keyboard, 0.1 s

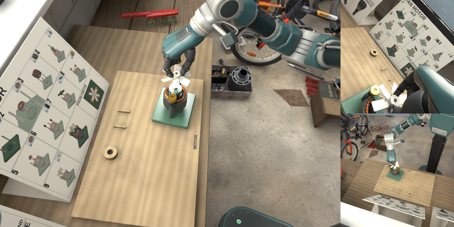R 32 532 500, 0 100 -1, -97 0 -25, 7, tips 15 32 124, 15 63 125, 6 45 62, -10 43 56, -22 42 51. Camera 721, 2 83 56, 100 -3 0

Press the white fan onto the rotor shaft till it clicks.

> x7
